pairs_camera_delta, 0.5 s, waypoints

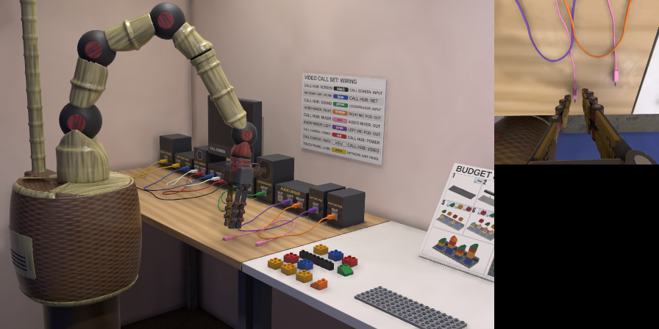R -49 179 1936, -14 99 9, 64 16 -75, 25. Base. Camera 1451, 0 -98 -21

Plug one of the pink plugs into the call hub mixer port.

position x=-3 y=+40 z=+13 rotation rx=+0.3 ry=+1.9 rz=+0.3 grip=-4 | base forward=+0 left=+0 turn_left=+0.0
